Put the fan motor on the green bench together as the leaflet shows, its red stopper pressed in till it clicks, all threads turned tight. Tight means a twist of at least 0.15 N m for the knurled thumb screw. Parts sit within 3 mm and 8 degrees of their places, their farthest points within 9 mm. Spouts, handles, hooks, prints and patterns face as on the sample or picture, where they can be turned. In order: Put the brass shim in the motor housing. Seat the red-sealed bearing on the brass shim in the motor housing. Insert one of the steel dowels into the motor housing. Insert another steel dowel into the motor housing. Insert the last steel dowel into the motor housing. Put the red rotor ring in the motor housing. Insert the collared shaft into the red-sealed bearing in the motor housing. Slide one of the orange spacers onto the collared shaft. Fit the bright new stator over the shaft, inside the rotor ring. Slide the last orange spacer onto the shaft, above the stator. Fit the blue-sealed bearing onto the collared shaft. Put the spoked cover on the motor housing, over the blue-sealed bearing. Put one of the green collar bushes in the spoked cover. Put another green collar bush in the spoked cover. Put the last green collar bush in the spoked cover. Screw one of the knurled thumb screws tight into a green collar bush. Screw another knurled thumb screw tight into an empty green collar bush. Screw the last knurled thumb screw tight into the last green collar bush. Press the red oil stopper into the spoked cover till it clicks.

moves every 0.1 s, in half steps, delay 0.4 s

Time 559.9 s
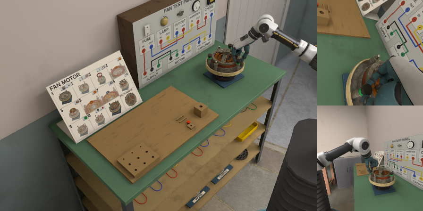C542 R594735595500600500400500510006t514532623i515564625m506544572r490540564l479539557e675708545

R498496496500586500500m500500497r500500497l500501498
R498496496500586500500
R498496496500586500500m500500497r500501498l500500498
R498496496500586500500
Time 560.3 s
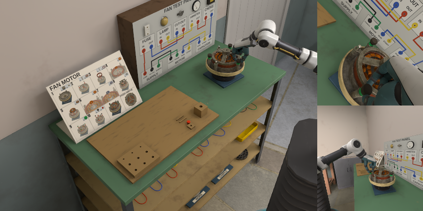C542 R595735595500600500423500564006t513533623i516563625m506544568r490540561l479540555e680712542

R498496496501586498500
R498496496499570497500t504519494i502482494
R498494496499540497500t500502500i500498500m500500501l500500501
Rt500498500i500502500r500499501
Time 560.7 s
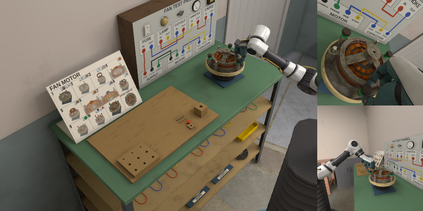C542 R595735594499600500472500596006t513532624i516563625m506544565r490540558l479540552e662726533

R499496497t501497500i501504500
Rt502497500
hold
Ri500499500
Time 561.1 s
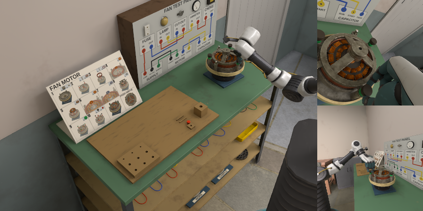C542 R594734594500600500512500599008t511530624i515564625m506544564r490541558l479540552e645729526

Rt501498500i500499500m500500504r500500502l500500502
R501496498500482500500t501498500i499500500m500500506l500500503
R503496499500446500500i499501500m500500506r500501504l500499503
R504496500500416500500t501499500m500500505r500501504l500500502
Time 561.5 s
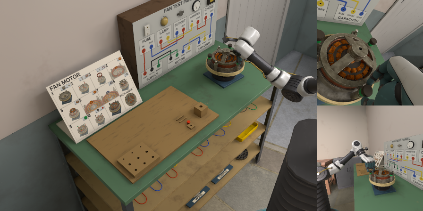C542 R594734594500600500512500599013t513527624i516567625m506544565r491540558l478540553e644729526

R504496498500404500500m500500502l500500502
R500496496499400502500m500500502
R499496494499400502500r499500502l500500502
R498494496499400502500l501499502
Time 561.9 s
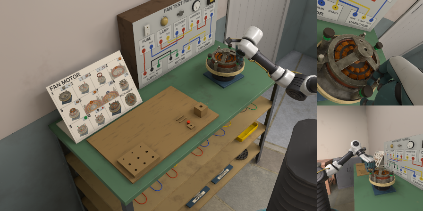C542 R594735595501600500488500599015t514526624i515567625m506543571r491540562l478540556e649729528

R498494496499402502500r500500502l501499502
R498494499499404502500
R498494499499408502500
R498496499499410502500m500500501
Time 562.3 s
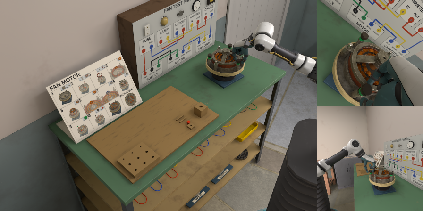C542 R595735594501600500427501569015t515525624i515568625m507543573r490540565l478540558e674719539

R498496499499406502500
R499496497499410502500
R499494494501440503500
R499496494502476501500
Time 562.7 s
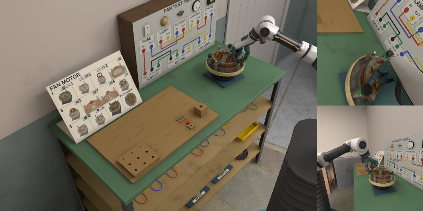C542 R594735595501600500400501510015t515525624i515568625m507543574r490540566l479539560e678708544

hold
hold
hold
hold
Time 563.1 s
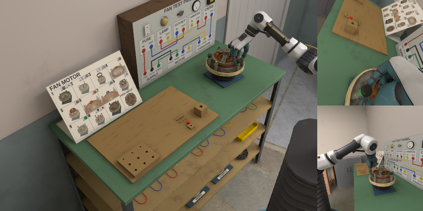C542 R594735595499600500408499461015t515525624i515568625m507543574r490540566l479539560e662707546

hold
R499496497
hold
hold
hold
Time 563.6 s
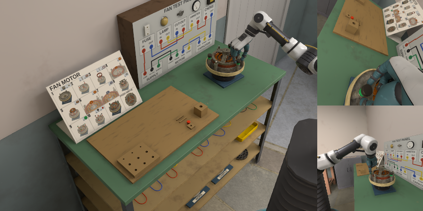C542 R594735595500600500408500461015t515525624i515568625m507543574r490540566l479539560e661707546

R502496497t500504500i500496500
R505496496
Rt500504500i500495500
R504496498500506500500t500504500i499500500
R503498499500534500500
R504498498500564500500t501504499i501492498
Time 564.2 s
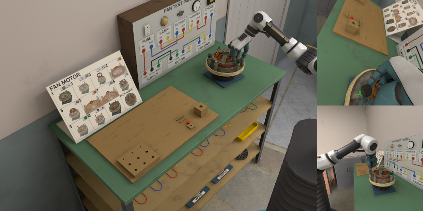C542 R594735595500600500408500461014t515526624i515567625m507543574r490540566l479539560e661707546

R503496495500580500500t502516495i504479493m500500497r500500497l500501498
R503496495500584500500t504526489i506469487l501500497
R500496496500584500500t505530486i507464483m500500497r500500497l501500497
R500496496502586501500m500500497r500500497l501500498
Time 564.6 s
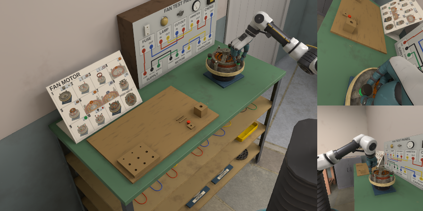C542 R594735595500600500405500469009t515530624i515566626m507543574r490540566l479539560e665707546

R500496496502586501500m500500497l500500498
R502496497500586500500i507466484m500500497r500500497l500500498
R502494497500586500500m500500497r500500497l500500498
R500494496500586500500
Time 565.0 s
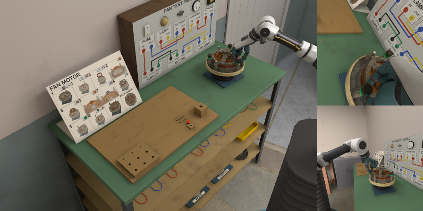C542 R594735595501600500403501525006t514533623i515564625m507543572r490540563l479539557e680708544

R500494496501586498500t507530487m500500497r500501497l500501498
R500494496501586498500
R500494496501586498500t509531486i506468484m500500497r499501498l500501498
R502494497501580498500t508524491i505475490
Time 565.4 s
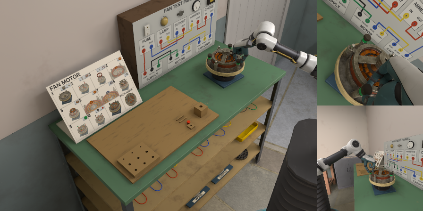C542 R595735595500600500434500575006t513532623i515563625m507543568r491540560l479539554e675718539

R500494496501552498500t504508498i501491498m500500501r500500501l500500501
Rt501499500i500501500
Rt502497500i500503500
Rt502495500i500504499
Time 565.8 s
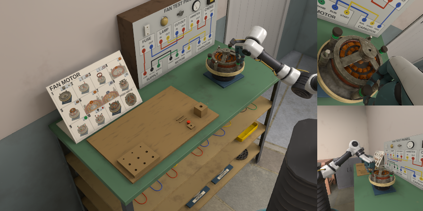C542 R594735594499600500489500599006t510532623i516562625m507544565r490541557l479540552e653729529

Ri500503500
R499498497t502497500m500500502r500499501l500499501
Rt503498501m500500505r500500503l501498503
R501498498500494500500t503499501m499500506r500500504
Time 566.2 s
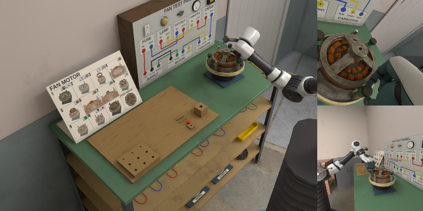C542 R594735594500600501511499599009t509530623i515564625m507543565r490541558l478540553e645729526

R503496499500462500500t503500501m499500502r500500503l501499503
R503496499500426500500m500500502l500500502
R503494499500406500500m500500502r499500502l500500502
R502494497500400500500
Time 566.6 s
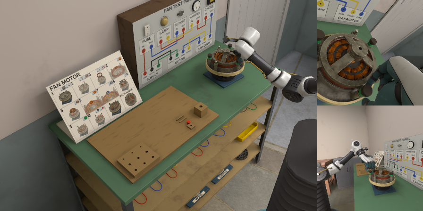C542 R594735594500600501511499599015t512526623i515568625m507543568r491540559l479539554e644729526

R500494496499400502500m500500502r500500502l500500502
R499496494499400502500m500500502r500500502
R498494496499402502500r500500502l500501501
R497494498499406502500
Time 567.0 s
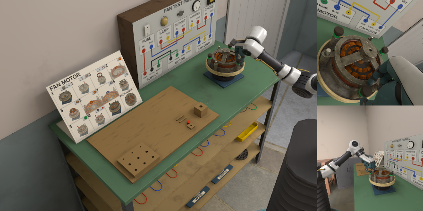C542 R595735595501600500470500595015t515526624i515568625m506543572r490540563l479538557e660727532

R498494499499408502500
R498494499499410502500
R498496499499408502500
R498496499500404500500
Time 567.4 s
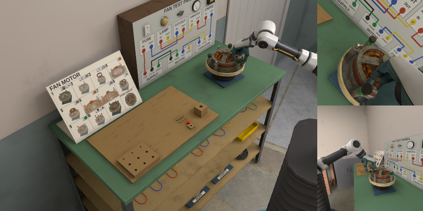C542 R595735594501600500421501561015t515526624i515568625m506543574r490540565l479538559e680712542

R498496496500424500500
R497494493500460500500
hold
R505494496502500501500
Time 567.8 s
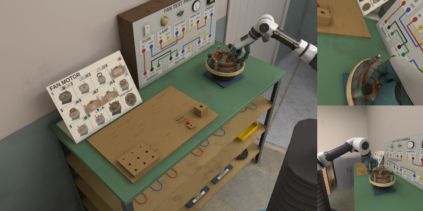C542 R595735595501600500400501494015t515526624i515568626m506543574r490540566l478539559e673708545

hold
hold
Rt500505500i500495500
hold
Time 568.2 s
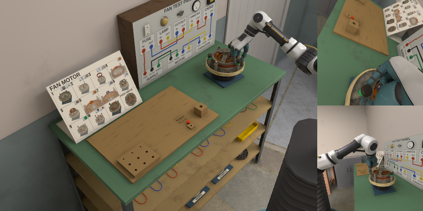C542 R594735595500600500408500460015t515526624i515568626m506543574r490540566l478539559e661707546

Rt500505500i500494500
R504496498t500504500i500500499
Rt501508498i501490497
Rt502520493i504477492m500500497r500500497l501500498
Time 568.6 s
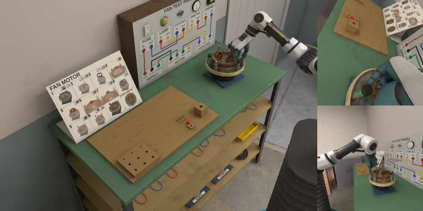C542 R594735595500600500408500461013t515527624i515567626m506543574r490540566l478539559e661707546

Rt503530487i506466485
Rt504531485i507465483m500500497r500500497l501500497
R502496497t504531486i506465483m500500497r500500497
Rm500500497l501500498
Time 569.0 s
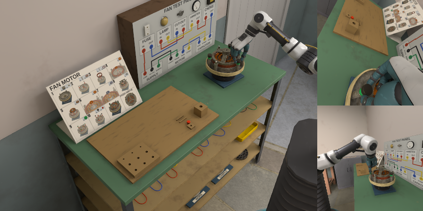C542 R594735595500600500408500461008t515532624i515565625m506543574r490540566l478539559e662707546

R502496497500508500500m500500497r500500497l500500498
R503496499501536498500m500500497l500500498
R504496498501566498500m500500497r500501497l500500498
R504496498500582500500
R503496499502586501500t507531486m500500497r500501498l500501498
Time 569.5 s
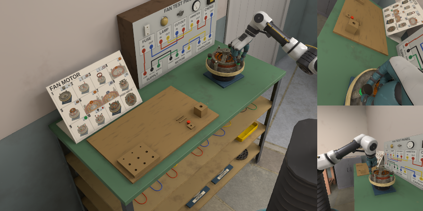C542 R594735595500600500408500461006t515532624i515564625m507543569r490540561l479539556e662707546

R503496499502588501500
R503496499502588501500t510531486m500501498r500501498
R504496500500586500500
R504496500500582500500t513531486m500501499r499501499l500501499
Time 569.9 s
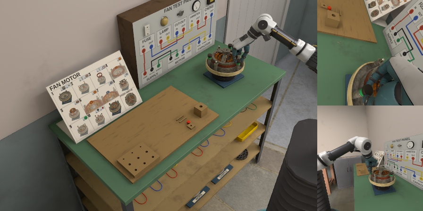C542 R594735594501600500400501497006t511533623i516563625m507543566r490541558l479539553e674708545

R504496500503564499500
R504496500503546499500t515532485i505467484r500501499l500501499
R506496499501534498500
R506496499499530497500
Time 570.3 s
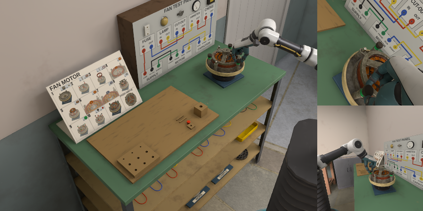C542 R594735594500600499415500553006t508533623i517563625m507544563r490542557l478540552e681711542

R506496499501530498500t517533485
R505496496501532498500
R505496496501532498500
R502496497500498500500t518533484
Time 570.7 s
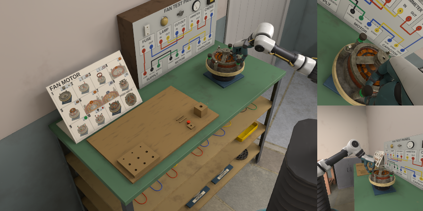C542 R594735594499600500439499579005t508533623i517562625m507545563r490543556l478542551e674719538

hold
Rt520534484i505469485
hold
hold
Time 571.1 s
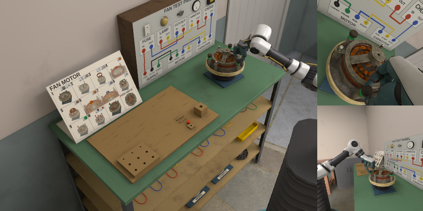C542 R594735594499600500455499590005t508533623i517561625m507545563r490543556l478542551e666724535

Rt515530487i504471487
Rt509514496i501486496
Rt500499500i500501500
Rt500497500i499502500
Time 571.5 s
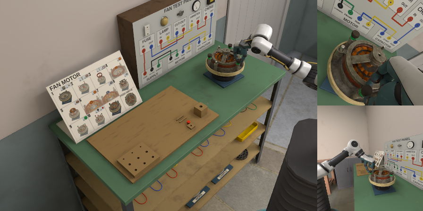C542 R594735594499600500449499586006t509532623i517562625m507545563r490543556l478542551e669723536

Rt501496500i500504500
Rt503492500i499506499m500499504r500499502l500499501
R499496497t505494501i499506500m500499506r500498506l501498505
Ri499502500m500500506r500499504l500499504
Rm500500506r500498504l500500504
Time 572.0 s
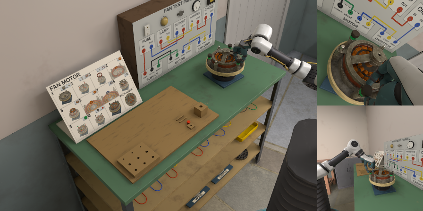C542 R594735594499600500450499586010t508530623i516565626m507545563r490543556l478542551e669723536

R499488497t502501500m500500506r500499505l501499504
R499476497t502503500i500497500r500499506l501499505
R490462487500494500500t501506499i500495499r500500503l501499503
R476456471500484500500t500501500i499499500r500500502
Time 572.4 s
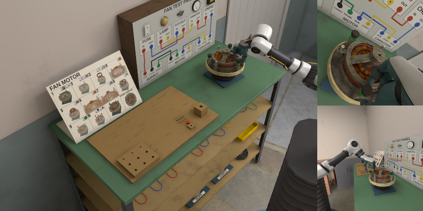C542 R594735594499600500450499587018t513523624i515570626m507544569r490541560l478540555e669723536

R458460453500474500500t501508498i501492498r500501500
R448470443500466500500t500499500i500501500
R443478439499462502500t500498501
R442480438501460503500i499504501
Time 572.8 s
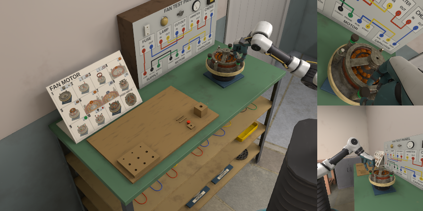C542 R593730593499600500448500585013t515527624i516566625m507544574r490540566l479539560e667722536

R443480439501462503500
R446482439500464500500
R456484449500470500500
R470488465499480502500
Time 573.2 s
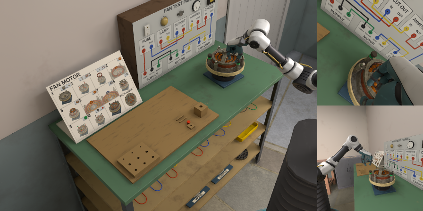C542 R584725584499600500432499573012t515528624i516566625m507544574r490541566l479539560e658724534

R485492482499490502500
R495494492
hold
R499496497500500500500
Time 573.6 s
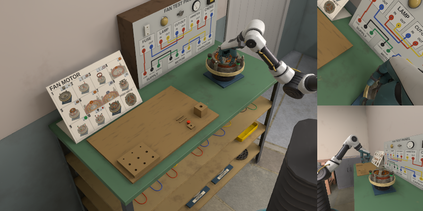C542 R572722571498600500415499552014t515526625i515567625m507544574r490541566l479539560e646727529

hold
hold
R502496497 B500502502
B500503503
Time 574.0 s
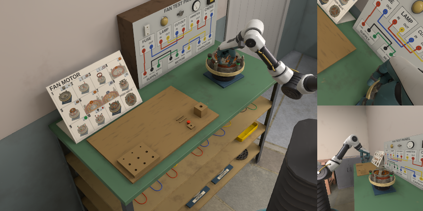C542 R571722570498600499413499550014t515526625i515567625m507544574r490541566l479539560e644727528

R500496496
hold
hold
R501498498
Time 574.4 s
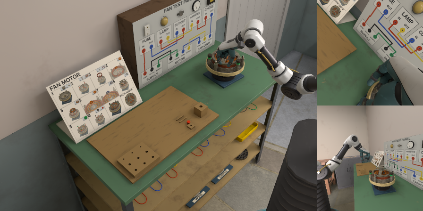C542 R571722569498600499413499549014t515526625i515567625m507544574r490541566l479539560e643727528

R495502490500496500500
R485506479500490500500
R471518463500480500500
R458528453502472501500
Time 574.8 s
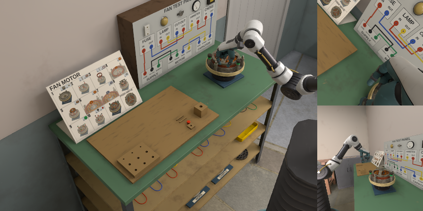C542 R570722569498600499413499549014t515526625i515567625m507544574r490541566l479539560e643727527

R452536445501466503500
R450538441501464503500
R448538440499464502500
R448538440500462500500
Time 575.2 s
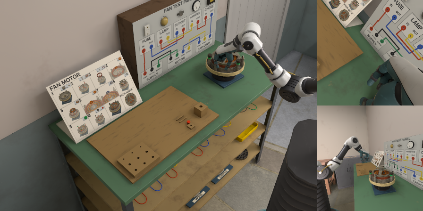C542 R567724565498600499410499543014t515526625i515567625m507544574r490541566l479539560e640728525

R448538440502462501500
R448538440501464503500
R446538439501464503500
R448538440501464503500
